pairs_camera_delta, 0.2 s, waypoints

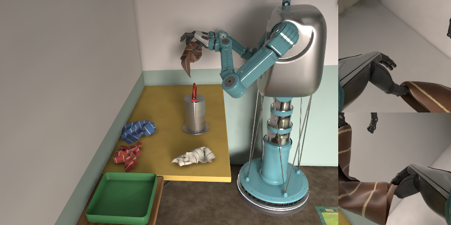R 124 -439 1791, -77 54 34, -63 -59 -50, 0, tips 15 43 123, 22 52 125, 5 53 124. L 100 -376 1579, -76 35 55, 54 81 24, 68, tips 15 -5 125, 21 -88 125, 4 -88 125. Base. Camera 865, -8 -87 -48

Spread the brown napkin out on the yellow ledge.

R: position x=-4 y=+3 z=-8 rotation rx=+0.1 ry=+0.0 rz=+0.0 thumb thumb_x=+2 thumb_y=+11 thumb_z=-4 index index_x=-1 index_y=-9 index_z=-4 middle middle_x=-1 middle_y=-2 middle_z=-1 | L: position x=+27 y=+32 z=+0 rotation rx=+1.7 ry=-0.1 rz=-1.2 grip=-1 thumb thumb_x=+0 thumb_y=+0 thumb_z=+0 index index_x=+0 index_y=+0 index_z=+0 middle middle_x=+0 middle_y=+0 middle_z=+0 | base forward=+0 left=+0 turn_left=+0.0
